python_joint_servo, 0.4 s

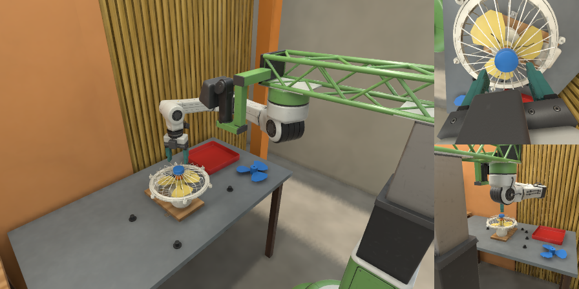R joints 24 85 -85 103 -94 96 139, 719 211 273, 0 0 -100, 86 51 0, 68. Torso joints 451. Base. Camera -92 765 873, 62 -62 -48, -71 -71 -1
arm.servo_j([0.418, 1.486, -1.478, 1.806, -1.636, 1.678, 2.421])
arm.gripper.move(0.068)
torso.move(0.451)
base.move(0.000, 0.000, 0.000)

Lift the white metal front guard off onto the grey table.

arm.servo_j([0.421, 1.419, -1.555, 1.799, -1.717, 1.615, 2.414])
